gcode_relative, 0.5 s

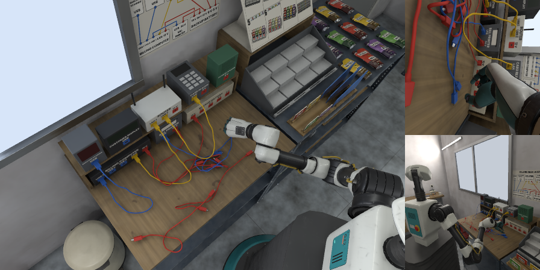R 466 -443 883, 24 -66 -71, 94 35 -1, 17, tips 15 24 124, 15 69 126, 7 43 74, -10 40 66, -22 39 60. Base. Camera 398 256 1967, 14 -49 -86, -94 -35 5

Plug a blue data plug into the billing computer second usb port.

G91 G1 X8.4 Y2.2 Z-7.4 A0.0 B0.0 C0.0 S4.3
M100 (thumb) 0.6 5.9 -1.0
M100 (index) 0.6 -7.2 -2.0
M100 (middle) 0.0 0.9 -0.2
M100 (ring) 0.0 0.0 -1.1
M100 (little) 0.4 0.0 -1.0
